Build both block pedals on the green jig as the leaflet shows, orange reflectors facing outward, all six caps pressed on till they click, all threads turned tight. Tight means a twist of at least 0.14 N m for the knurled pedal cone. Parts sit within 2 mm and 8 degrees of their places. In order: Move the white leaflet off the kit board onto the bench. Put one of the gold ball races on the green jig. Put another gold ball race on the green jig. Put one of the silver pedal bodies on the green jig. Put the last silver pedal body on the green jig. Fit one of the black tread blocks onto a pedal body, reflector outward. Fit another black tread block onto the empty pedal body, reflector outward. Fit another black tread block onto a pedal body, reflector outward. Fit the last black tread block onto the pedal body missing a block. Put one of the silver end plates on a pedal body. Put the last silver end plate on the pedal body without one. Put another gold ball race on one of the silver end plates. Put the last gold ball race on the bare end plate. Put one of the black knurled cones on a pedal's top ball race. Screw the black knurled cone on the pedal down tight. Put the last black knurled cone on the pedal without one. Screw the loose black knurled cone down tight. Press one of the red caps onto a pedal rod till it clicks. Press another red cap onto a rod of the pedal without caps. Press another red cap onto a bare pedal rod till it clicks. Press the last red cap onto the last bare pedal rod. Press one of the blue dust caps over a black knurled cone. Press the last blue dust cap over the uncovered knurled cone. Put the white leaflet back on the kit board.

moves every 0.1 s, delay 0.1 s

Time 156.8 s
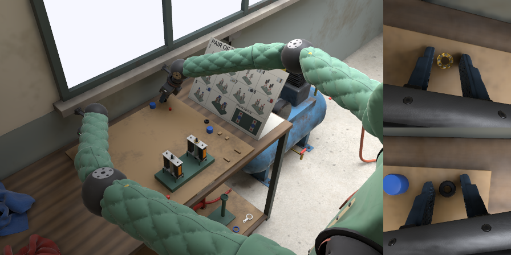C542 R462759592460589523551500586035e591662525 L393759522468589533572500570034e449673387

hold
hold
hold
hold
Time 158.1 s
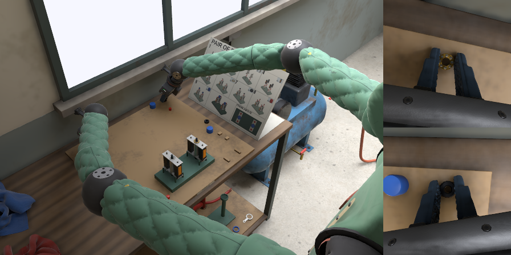C542 R462759592460589523551500586019e591662525 L393759523468589533572500570021e449673387

R501496498
hold
hold
L507484493
L514471487
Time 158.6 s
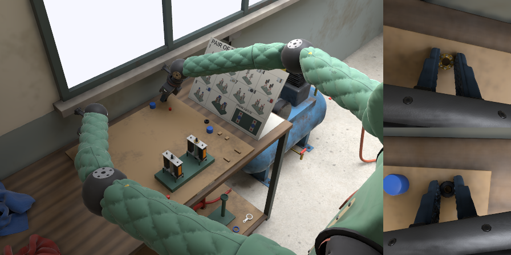C542 R462759592460589523551500586019e591662525 L393759523468589533572500570021e449673387

L526466480
L539471476
L546477475
L549482475
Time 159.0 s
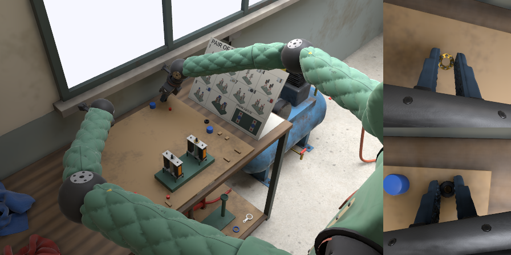C542 R462758591460589523551500586019e591662525 L403748516468589533572500570021e439664375

L549486474
L549487472
L549486471
L548486470
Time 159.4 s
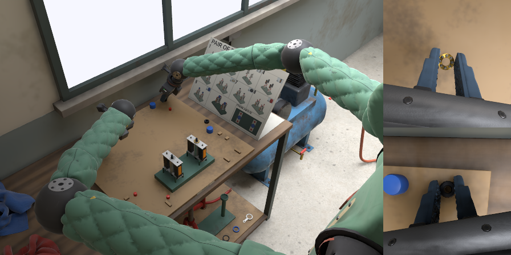C542 R462759592460589523551500586019e591662525 L426741504468589533572500570021e432656362

L548485469
L546484470e496490492
L546483470e498492496
L547483470e498495495
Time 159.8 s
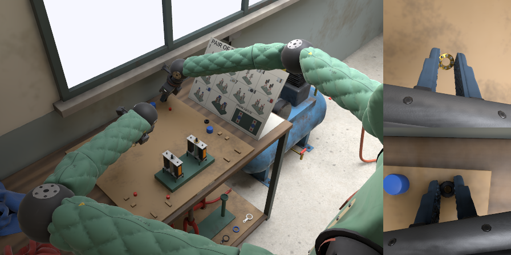C542 R462758592460589523551500586019e591662525 L444736493468589534572500570021e429651357

L547481471e499493498
L547483472
L547483473
L544484475
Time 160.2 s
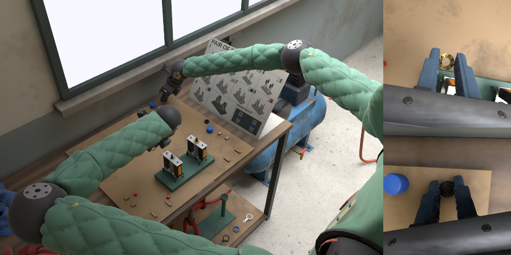C542 R462759591460589523551500586019e591663525 L464729482468589533572500570021e428647353

L533492481499499500500
L522498487
L511501493
hold
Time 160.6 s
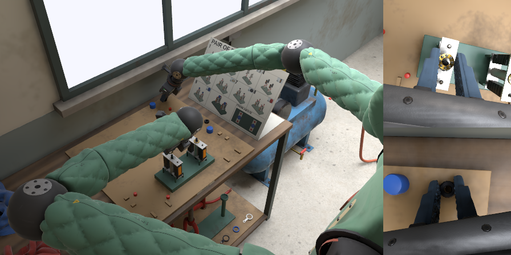C542 R462758592460589523551500586019e591662525 L478725474468589532571500570021e428645354

hold
L500498499
hold
L500500499
L500502498500500499500
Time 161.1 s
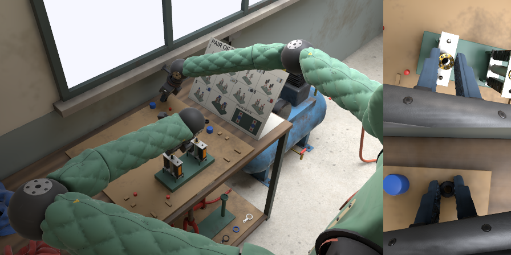C542 R462758592460589523551500586019e591662525 L479726474468589532571500570021e428645354

L501504498
L500505498
L500508499
L500509499
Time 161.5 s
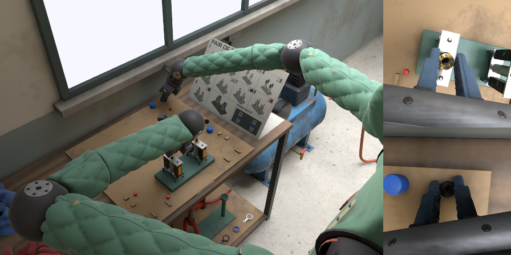C542 R462759592460589523551500586019e591662525 L479728473469589532571500570021e428647354

L501507499
L501503499
hold
hold
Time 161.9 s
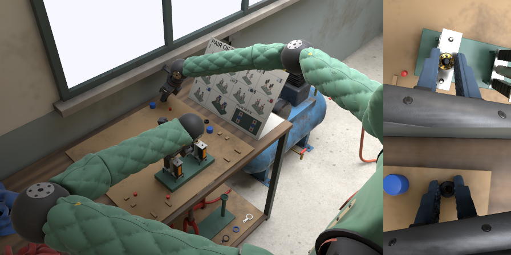C542 R462759592460589523551500586019e591662525 L479731474468589532571500570021e429649355

hold
L500499498500500500510
L500499498500500500508
hold
hold
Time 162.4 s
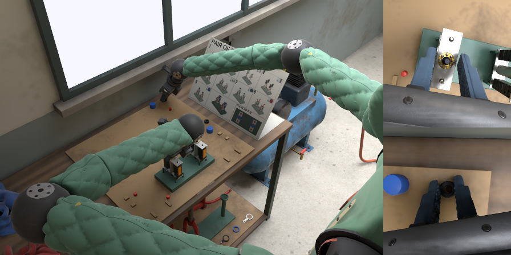C542 R462758592460589523551500586019e591662525 L479732473468589532571500570029e429649355

R503490496501499499500 L500492498500501500500
R509478491501497498500 L500480495500503500500
R514469480503490494500e510484504 L499479485500509500495
R516468465505478489500e509477504 L495491470499517499500
